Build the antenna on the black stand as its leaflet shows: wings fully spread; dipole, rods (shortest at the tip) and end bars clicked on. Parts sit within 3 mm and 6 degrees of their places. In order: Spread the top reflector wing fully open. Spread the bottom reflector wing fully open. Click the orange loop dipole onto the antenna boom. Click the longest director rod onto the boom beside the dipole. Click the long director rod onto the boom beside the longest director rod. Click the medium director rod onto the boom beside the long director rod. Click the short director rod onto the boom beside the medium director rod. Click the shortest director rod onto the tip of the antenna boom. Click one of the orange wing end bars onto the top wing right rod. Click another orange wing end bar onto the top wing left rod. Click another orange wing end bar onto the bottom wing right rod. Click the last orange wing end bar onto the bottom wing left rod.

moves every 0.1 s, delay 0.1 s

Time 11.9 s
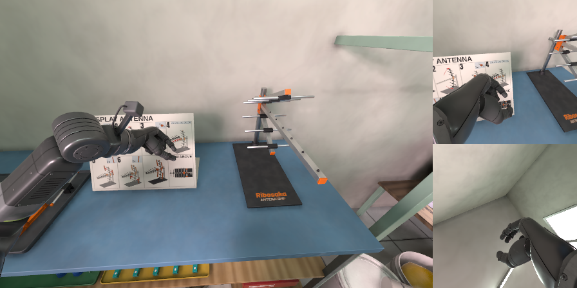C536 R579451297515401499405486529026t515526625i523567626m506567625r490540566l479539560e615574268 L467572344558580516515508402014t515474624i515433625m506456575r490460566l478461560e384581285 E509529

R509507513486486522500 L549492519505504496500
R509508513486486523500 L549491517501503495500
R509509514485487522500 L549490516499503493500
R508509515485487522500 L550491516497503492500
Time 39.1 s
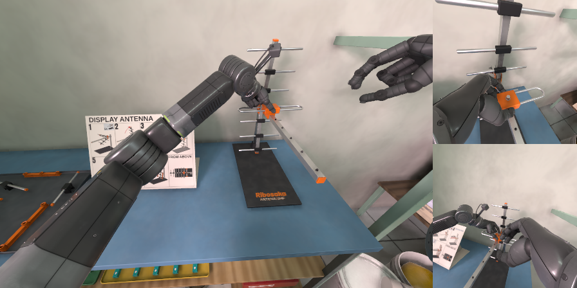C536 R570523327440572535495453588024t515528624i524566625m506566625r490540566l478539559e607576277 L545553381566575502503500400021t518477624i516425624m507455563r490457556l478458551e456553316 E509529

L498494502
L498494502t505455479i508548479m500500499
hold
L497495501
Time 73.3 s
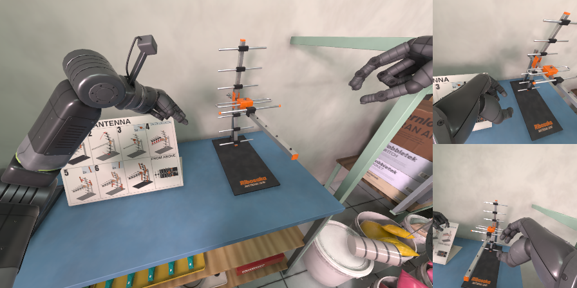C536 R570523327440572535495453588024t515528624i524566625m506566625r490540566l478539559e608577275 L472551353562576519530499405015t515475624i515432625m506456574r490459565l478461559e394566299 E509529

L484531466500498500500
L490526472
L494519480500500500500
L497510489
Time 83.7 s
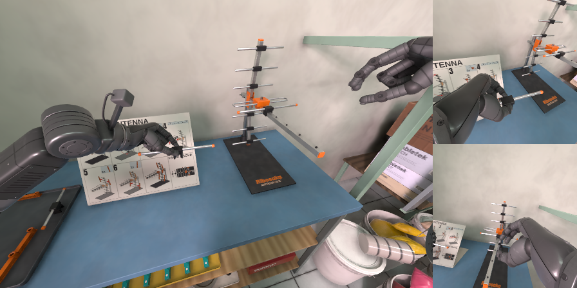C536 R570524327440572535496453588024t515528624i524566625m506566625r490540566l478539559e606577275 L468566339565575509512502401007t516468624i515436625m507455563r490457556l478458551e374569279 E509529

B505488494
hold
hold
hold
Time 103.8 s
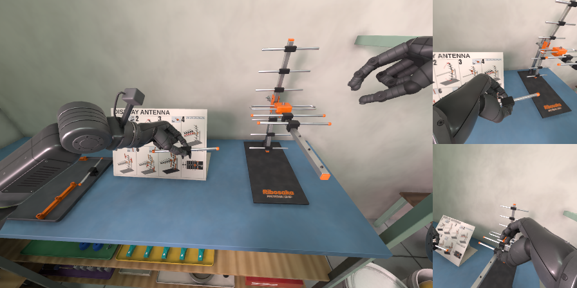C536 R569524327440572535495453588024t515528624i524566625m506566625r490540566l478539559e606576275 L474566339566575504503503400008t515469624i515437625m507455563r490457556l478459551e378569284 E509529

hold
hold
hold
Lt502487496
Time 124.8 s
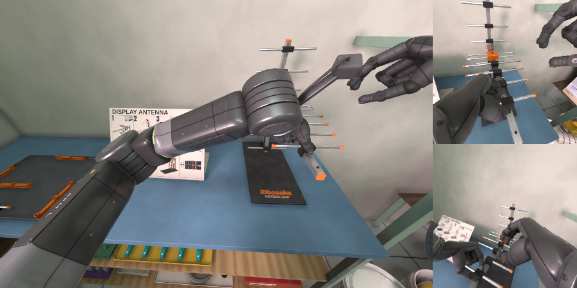C536 R569523327440572535495453588024t515528624i524566625m506566625r490540566l478539559e607576276 L552555326564577497496500400007t515469624i515437625m507455562r490457556l479458551e450554316 E509529

L499499500t500500499i500498500
L499497500t500501500i500498500
L499486499t500506500i500495500m500501503r500501502l500501501
L496473499t500506500i500496500m500501506r500503504l500502505
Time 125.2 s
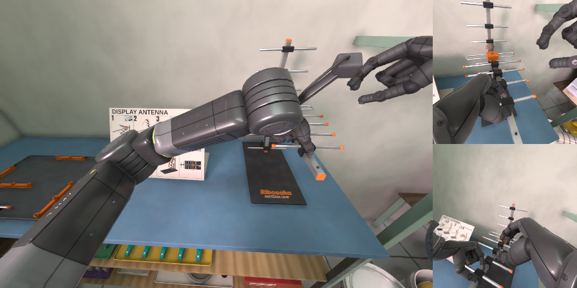C536 R569523327440572535495453588024t515528624i524566625m506566625r490540566l478539559e607576276 L552554327564577497496500400012t515472624i515434625m507455562r490457556l479458551e450554316 E509529

L482470499r500501503l500501504
L466474500501501500500t500501500m500500506r500503504l501502504
L453484502m500500506r500502504l501501504e461499501
L447494502501502500500t500499501m500500502l500501504e453506499
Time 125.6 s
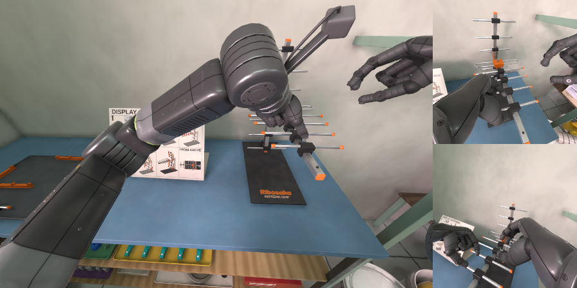C536 R569523327440572535495453588024t515528624i524566625m506566625r490540566l478539559e607576276 L539543327564577498495501400018t515477624i515430625m507456571r490461562l479461557e441549316 E509529

L445499502501502500500m499500502r500500502e450510496
L446500502501502500500m499500502r500500502
L446501502501502500500m500500502
L446502503501502500500r500499501
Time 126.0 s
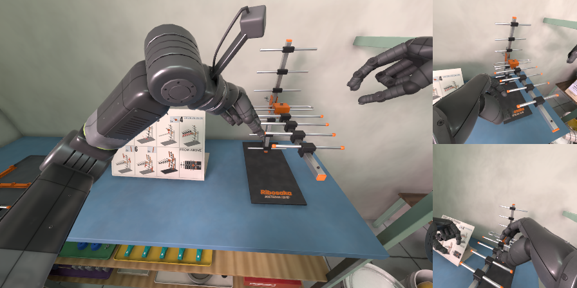C536 R569523327440572535495453588024t515528624i524566625m506566625r490540566l478539559e607577276 L519543329564576497493502400017t515476625i515430625m506456573r490461565l478461559e425553314 E509529

L447505505501502500500m500500501r500499501
L448510507501502500500
L450518509501502500500
L454524512502502500500
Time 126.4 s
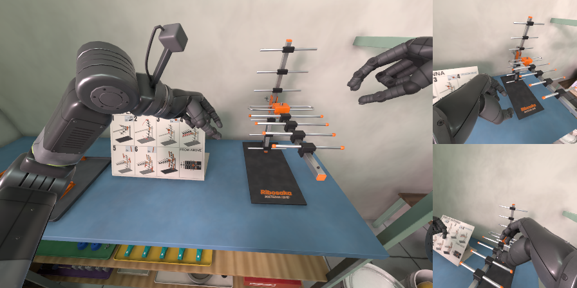C536 R569523327440572535495453588024t515528624i524566625m506566625r490540566l478539559e607577276 L496547331565576497490504401017t515476625i515430625m506457574r490460566l478461559e404561306 E509529

L460531514502502500500
R500499499 L467535515501502500500
L476531513501502500500
L484522510
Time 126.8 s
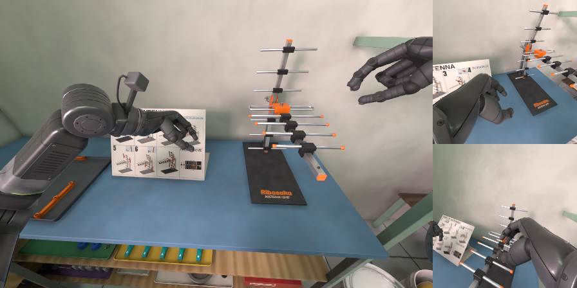C536 R569523327440572535495453588024t515528624i524566625m506566625r490540566l478539559e608577276 L479562339565576497487507401017t515476625i515430625m506457574r490460566l478461559e385573290 E509529

L493511505501500500500e491502490
L498503501
hold
hold
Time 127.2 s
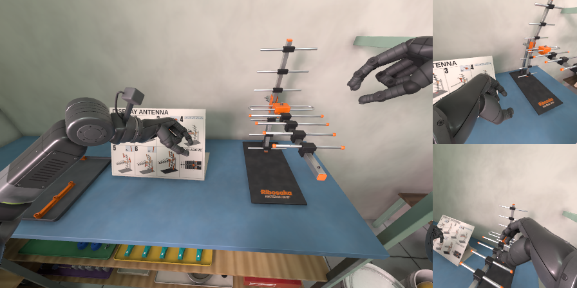C536 R569523327440572535495453588024t515528624i524566625m506566625r490540566l478539559e607577276 L477565340565576497487508401017t515476625i515430625m506457574r490460566l478461559e383573287 E509529

hold
L501499499
L502499499
hold
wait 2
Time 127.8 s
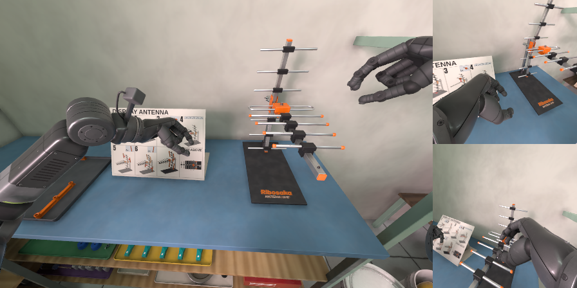C536 R569523327440572535495453588024t515528624i524566625m506566625r490540566l478539559e607577276 L478565340565576497487507401017t515476625i515430625m506457574r490460566l478461559e383573287 E509529

B499503497
B498512490
B496524480
B494537470
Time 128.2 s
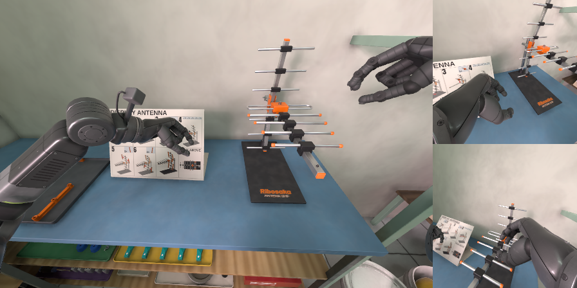C536 R569524327440572535496453588024t515528624i524566625m506566625r490540566l478539559e607576277 L477565340564576497487507401017t515476625i515430625m506457574r490460566l478461559e382573286 E509529

B493547463
B492555456
B492558453
B492559451
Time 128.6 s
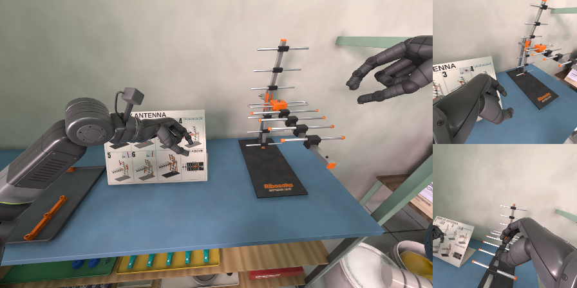C536 R569523327441572535495453588024t515528624i524566625m506566625r490540566l478539559e609576278 L477565340565576497487508401017t515476625i515430625m506457574r490460566l478461559e385573285 E509529

B492557453
B492552457
B493545463
B495535471
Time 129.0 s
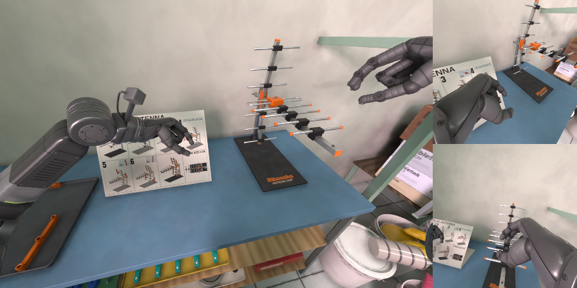C536 R570523327441572535495453588024t515528624i524566625m506566625r490540566l478539559e610577278 L478565340565576497487507401017t515476625i515430625m506457574r490460566l478461559e385573286 E509529

B496523481
B498511491
hold
hold
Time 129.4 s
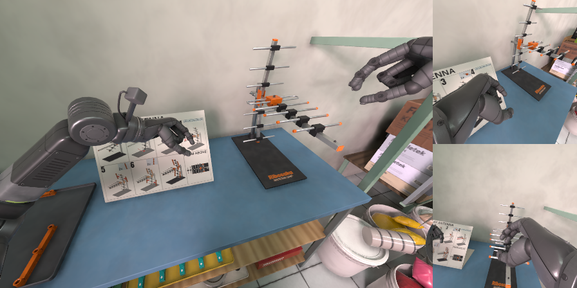C536 R570523327441572535495453588024t515528624i524566625m506566625r490540566l478539559e609577275 L478565340565576497487507401017t515476625i515430625m506457574r490460566l478461559e385573288 E509529

hold
hold
hold
hold
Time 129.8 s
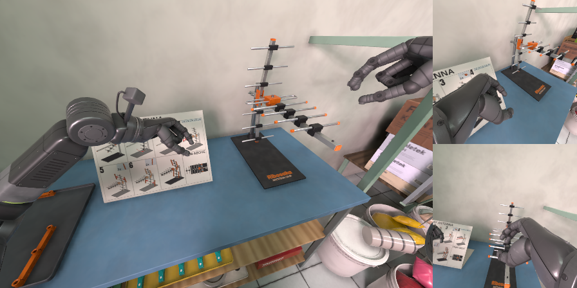C536 R569523327440572535495453588024t515528624i524566625m506566625r490540566l478539559e608577276 L478565340565576497487508401017t515476625i515430625m506457574r490460566l478461559e383573287 E509529

hold
hold
E505501
E523503
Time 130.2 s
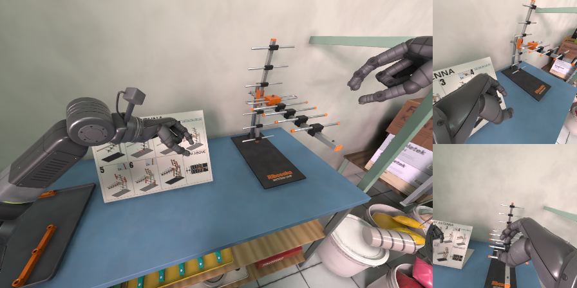C536 R569523327440572535495453588024t515528624i524566625m506566625r490540566l478539559e607577276 L478565340565576497487508401017t515476625i515430625m506457574r490460566l478461559e383573287 E509529

E553505
E587508
E616511
E633513
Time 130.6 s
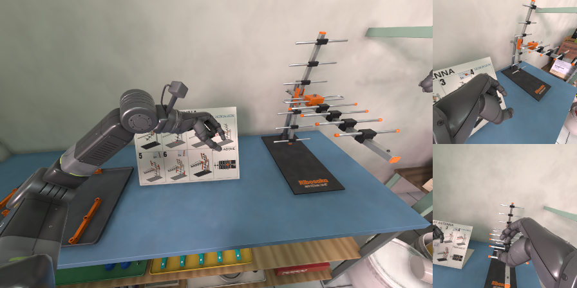C537 R592523306451572549518453587024t515528624i524566625m506566625r490540566l478539559e616576247 L506565342562576481462508408017t515476625i515430625m506457574r490460566l478461559e401573314 E523530

E638514
E631513
E610510
E578507
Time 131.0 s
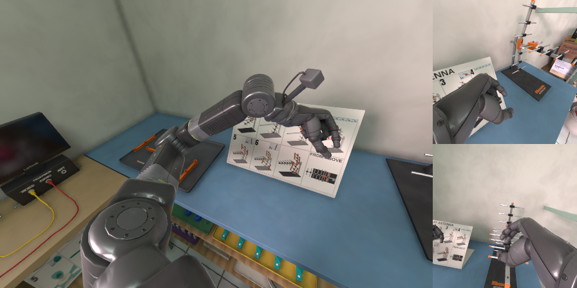C537 R620522242486572568563453562024t515528624i524566625m506566625r490540566l478539559e607576179 L568564319541576450418508444017t515476625i515430625m506457574r490460566l478461559e466573354 E557533

hold
hold
hold
hold
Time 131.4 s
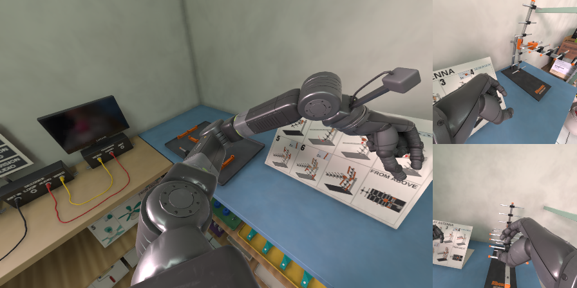C537 R620523217501572569574453548024t515528624i524566625m506566625r490540566l478539559e595576158 L585564303530576442408508462017t515476625i515430625m506457574r490460566l478461559e492573359 E569534

hold
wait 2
L488502507500499500500
L476506516500497500500
L465510524500496499500
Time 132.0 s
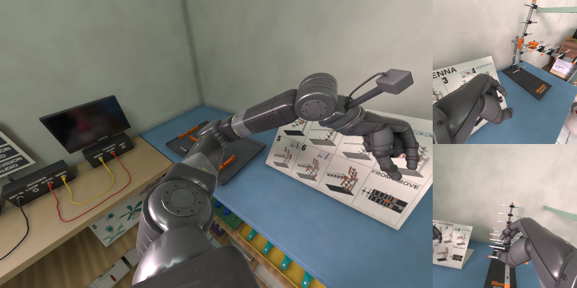C537 R620523217501572569574453548024t515528624i524566625m506566625r490540566l478539559e594576158 L582565305530576443408507461017t515476625i515430625m506457574r490460566l478461559e489572359 E569534

L459512528500496499500
L458512529500496500500
L460511527500496500500
L461512526500496500500e429432474
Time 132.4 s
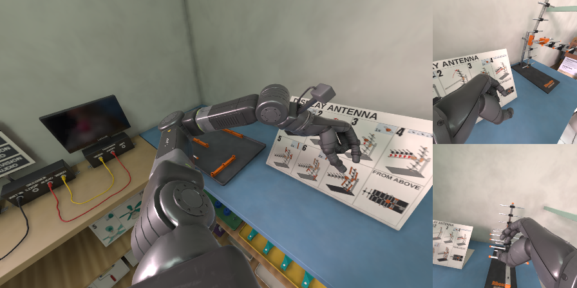C537 R620522217501572569574453548024t515528624i524566625m506566625r490540566l478539559e595576158 L566571317535576445411508455017t515476625i515430625m506457574r490460566l478461559e460562360 E569534

L459512528500495500500e438440465
L457511531500494499500e447461462
L457512531500495499500
L457512531500495499500
